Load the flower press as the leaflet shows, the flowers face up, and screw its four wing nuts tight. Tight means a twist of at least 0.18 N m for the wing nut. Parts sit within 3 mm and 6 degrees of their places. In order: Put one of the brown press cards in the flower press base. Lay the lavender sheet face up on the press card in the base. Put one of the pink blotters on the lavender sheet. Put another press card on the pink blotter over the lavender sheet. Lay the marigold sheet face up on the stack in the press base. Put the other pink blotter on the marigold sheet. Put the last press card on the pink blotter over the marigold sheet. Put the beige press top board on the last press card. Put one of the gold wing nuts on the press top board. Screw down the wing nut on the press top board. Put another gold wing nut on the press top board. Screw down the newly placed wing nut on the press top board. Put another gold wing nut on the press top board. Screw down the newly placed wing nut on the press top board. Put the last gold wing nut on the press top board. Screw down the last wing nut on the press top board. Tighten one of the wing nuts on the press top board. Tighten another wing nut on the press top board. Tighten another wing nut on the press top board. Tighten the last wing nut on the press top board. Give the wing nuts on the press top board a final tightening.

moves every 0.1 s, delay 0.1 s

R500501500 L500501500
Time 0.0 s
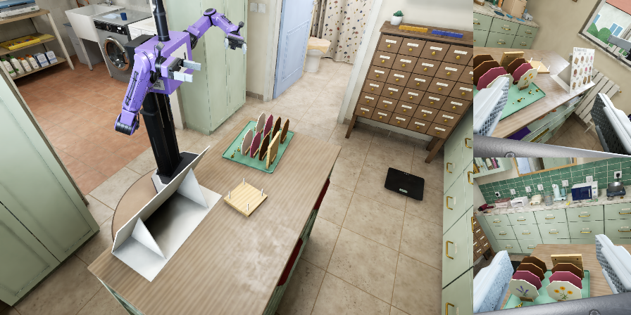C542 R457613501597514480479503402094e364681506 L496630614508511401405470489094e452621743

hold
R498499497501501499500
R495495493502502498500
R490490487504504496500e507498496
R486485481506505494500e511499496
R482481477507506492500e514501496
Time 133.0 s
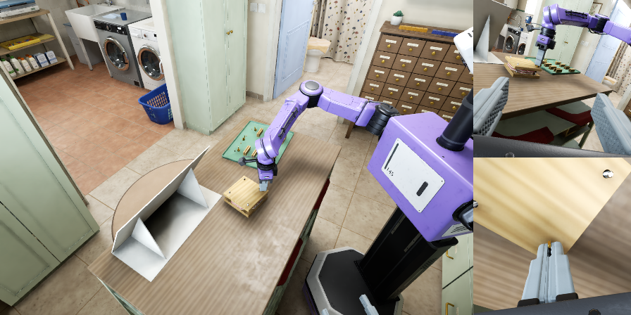C542 R524701422500600500505500600003e572631489 L564677307472494596595487527094e649633262

R500500500500569500500
R500500500500569500500
R500500500500570500500e501485495
R500500500500570500500
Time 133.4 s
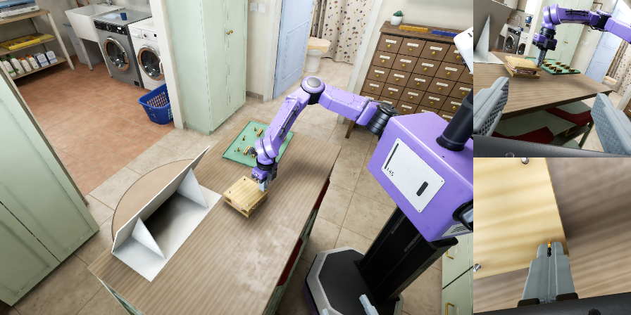C542 R524702422500600500584500555003e572624487 L564677307472494596595487527094e649633262

R500500500499569500500e501487495
R500500500499569500500
R500500500499569500500e501485493
R500500500499569500500
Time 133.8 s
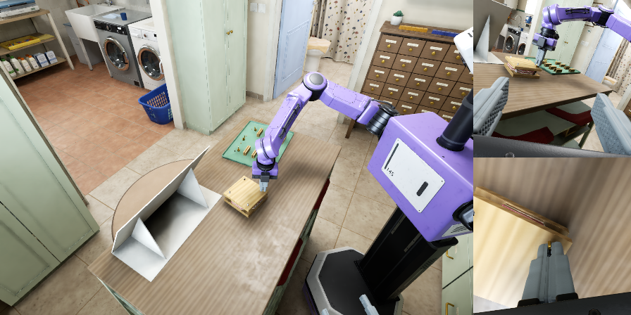C542 R524702422500600500599500485003e573620486 L564677307472494596595487527094e649634262

R500500500499569500500e502484492
R500500500499569500500
R500500500500569500500e503483489
R500500500500569500500
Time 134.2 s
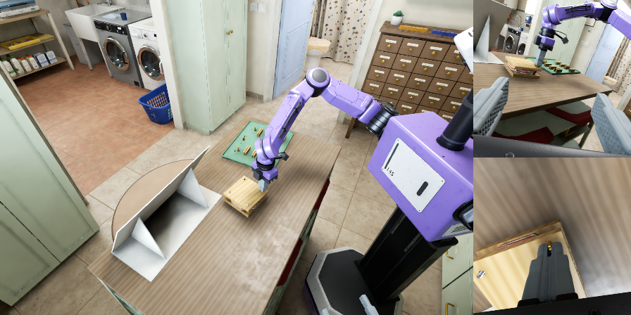C542 R524702422500600500555500416003e573614482 L564677307472494596595487527094e649633263

R500500501500569500500e503482486
R500500501500569500500
R500500501500569500500e504481483
R500500501500569500500
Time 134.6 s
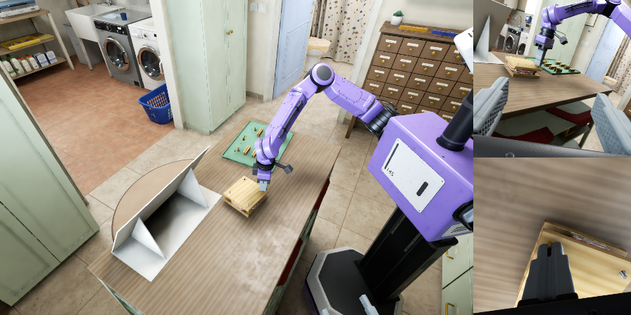C542 R524702422500600500465500406003e575605475 L564677307472494596595487527094e649633262

R499500500500569500500e505481479
R499500500500569500500
R499500500500569500500e506482475
R499500500500562501540
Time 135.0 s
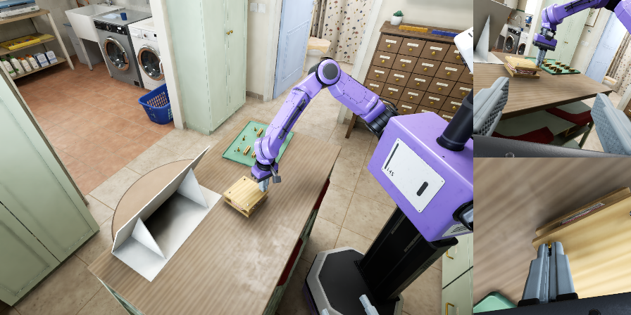C542 R524702422500600500407500464003e576599467 L564677307472494596595487527094e649633263

R499500501500541501500
R500499500500519500500
R501499501500505500500
R500499500500493500500
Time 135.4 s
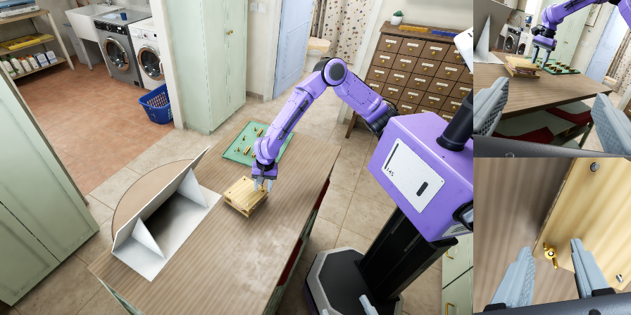C542 R524702422500600500400500510043e578596463 L564677307472494596595487527094e649633262

R500500500500472500500e497508513
R500501500500450500500
R500501500500436500500e493519527
R500500501501431500500
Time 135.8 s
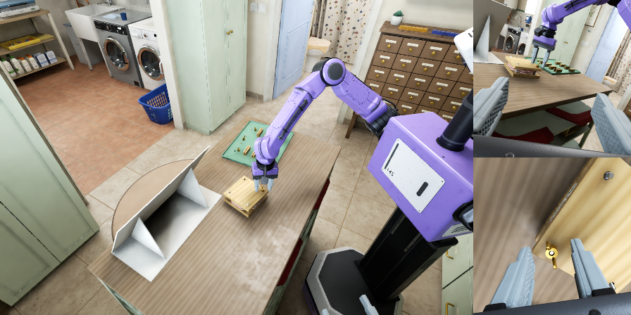C542 R524702422500600500401500483043e577598466 L564677307472494596595487527094e649634262

R500500500501431500500e494521525
R500500500500431500500
R501500500500431500500
R500500500500431500500e496520519
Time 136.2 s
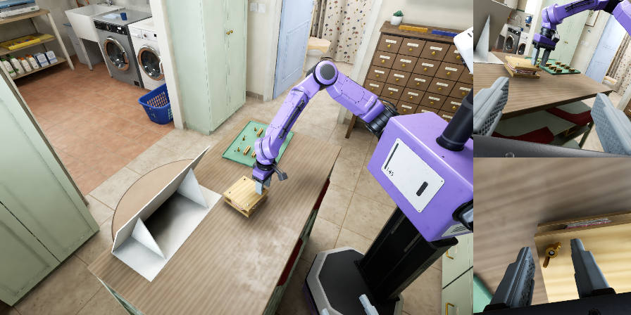C542 R524702422500600500446500416043e575605475 L564677307472494596595487527094e649634262

R500500500500431500500
R500501500500431500500e496522516
R500500500500431500500
R500500500501431500500e498520513
